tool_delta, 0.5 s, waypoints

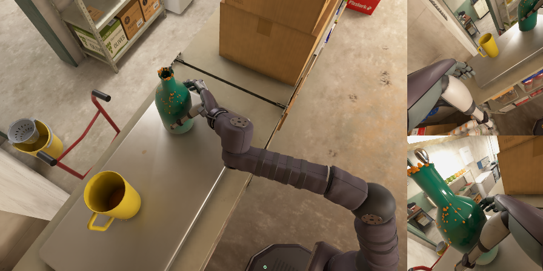R -107 710 436, -84 50 20, 23 0 97, 114, tips 15 -37 131, 21 121 134, 4 121 133, -13 122 129, -29 123 110. L -20 536 -164, 0 100 0, 86 0 -51, 114, tips 15 24 137, 21 -109 141, 4 -109 140, -13 -110 136, -28 -111 118. Camera 2123, -4 91 42, 100 4 0

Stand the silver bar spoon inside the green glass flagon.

R455487358500500500499t500500500i500500500m500499500r500500500l500500500 L500500500500500500500
